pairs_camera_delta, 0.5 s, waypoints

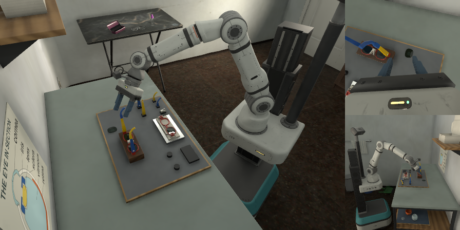R -217 -17 965, -40 90 20, -75 -44 49, 55. Base. Camera 741, 0 -74 -67

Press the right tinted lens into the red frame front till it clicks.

position x=-40 y=+15 z=+13 rotation rx=+0.0 ry=-16.7 rz=-14.6
